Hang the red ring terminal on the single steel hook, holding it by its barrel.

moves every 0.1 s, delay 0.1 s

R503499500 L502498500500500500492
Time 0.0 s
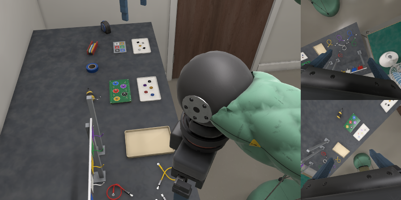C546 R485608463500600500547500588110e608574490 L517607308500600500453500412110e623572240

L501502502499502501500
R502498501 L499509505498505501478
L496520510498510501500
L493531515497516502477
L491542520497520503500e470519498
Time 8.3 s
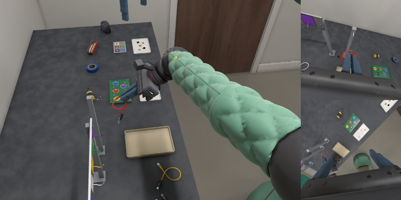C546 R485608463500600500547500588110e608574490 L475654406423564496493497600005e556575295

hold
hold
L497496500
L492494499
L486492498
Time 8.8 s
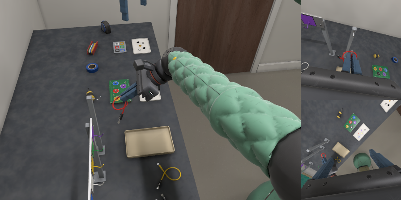C546 R485608463500600500547500588110e608574490 L474654406423564496492497600005e556575295

L481490497
L479491497500499500500
L480493498
L486497499
L492500499500500501500e490509505
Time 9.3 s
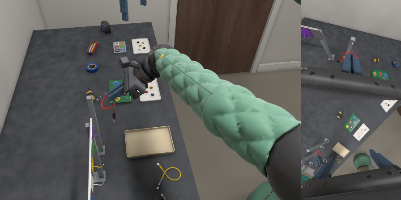C546 R485608463500600500547500588110e608574490 L464651404424565496492497600005e555575296

L497500499
hold
hold
L502498501
hold
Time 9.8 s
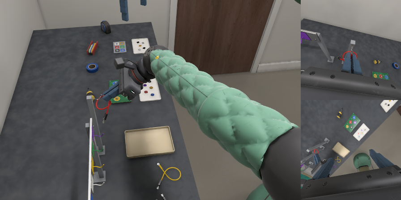C546 R485608463500600500547500588110e609573490 L461651404423564496492497600005e554577296

hold
hold
L502498501
hold
hold
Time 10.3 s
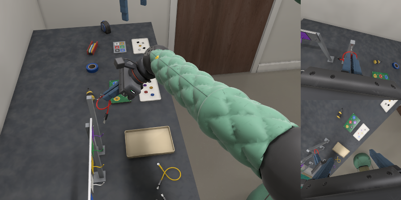C546 R485608463500600500547500588110e608573490 L461651404423564496492497600005e554576296

hold
L500500500
L499503499
L498504499
L498503500
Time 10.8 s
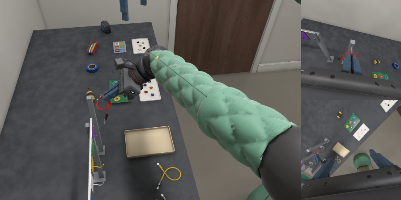C546 R485608463500600500547500588110e609573490 L461652404423564496492497600005e554577296

L499503500
L499503500500500501500
L499502500500500503500
L499501501500500505500
L499502500499500507500
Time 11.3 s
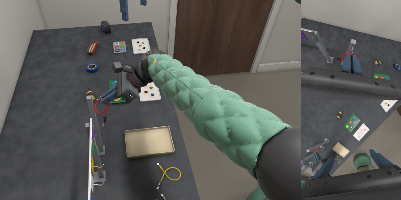C546 R485608463500600500547500588110e609573490 L459655404422563496492497600005e553578297

L499502500499500508500
L498502500499500508500
L498501500499500508500
L498500500499500506500
L499499500499500505500
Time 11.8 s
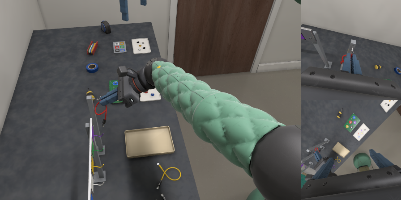C546 R485608463500600500547500588110e608573490 L458657403415552495492497600005e551579298

hold
hold
hold
hold
hold
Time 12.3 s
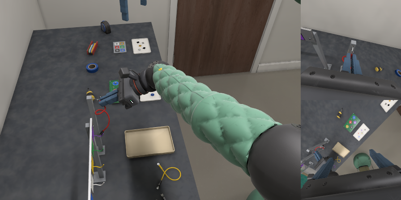C546 R485608463500600500547500588110e609573490 L457657403413548494492497600005e551579299

hold
hold
hold
hold
hold
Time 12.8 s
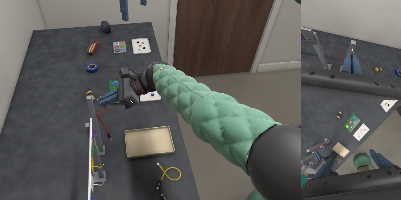C546 R485608463500600500547500588110e609573490 L457657403413548494492497600005e551579299

hold
hold
L501498500500500500517
hold
hold
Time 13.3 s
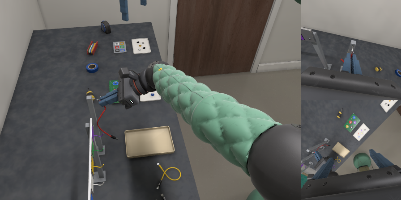C546 R485608463500600500547500588110e609573490 L457657403413548494492497600008e551579299

L502498501
L502498501500500500505
L506495501
L512492501500500500510
L521487502500500498500
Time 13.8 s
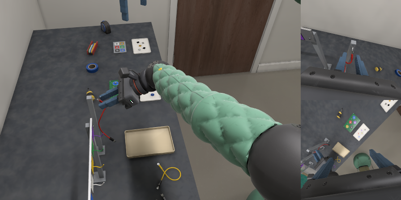C546 R485608463500600500547500588110e609573490 L458657403413549495492497600027e551579299

L528482503501500494512e505496497
L530479504501500489500e507495495
L530479504502500485508
L526481504502500483500
L523482505502500483503
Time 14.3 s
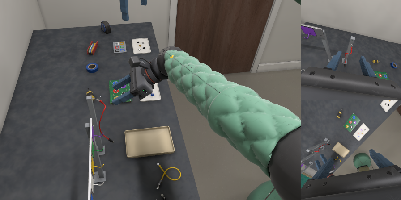C546 R485608463500600500547500588110e609574490 L470649405420560495492497600056e557574295

L518486504502500487500
L513490503501500491500
L508494501501500495500
hold
hold
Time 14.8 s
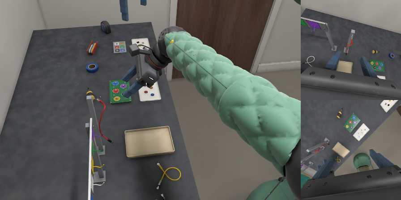C546 R485608463500600500547500588110e608574490 L478643406434575497491496600059e560572292

hold
hold
hold
hold
hold
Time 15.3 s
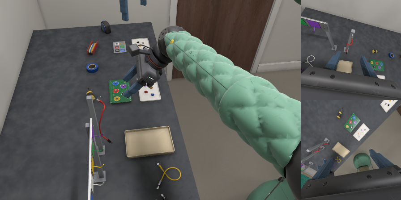C546 R485608463500600500547500588110e608574490 L478643406434575498491495600059e560572292

hold
hold
hold
hold
hold
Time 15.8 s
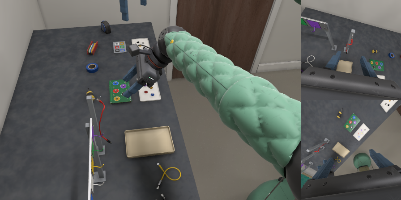C546 R485608463500600500547500588110e608574490 L478643406434575498491495600059e560572292

hold
hold
hold
hold
hold
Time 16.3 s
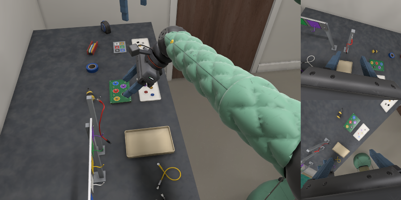C546 R485608463500600500547500588110e608574490 L478643406434575498491495600059e560572292

hold
hold
hold
hold
hold
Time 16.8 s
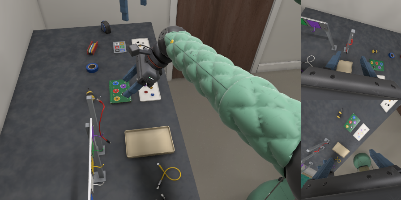C546 R485608463500600500547500588110e608574490 L478643406434575498491495600059e560572292

hold
hold
hold
hold
hold
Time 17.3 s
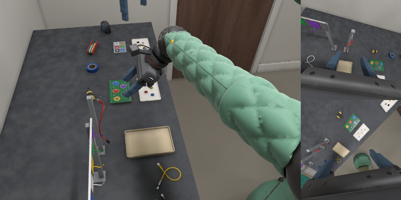C546 R485608463500600500547500588110e608574490 L478643406434575498491495600059e560572292

done
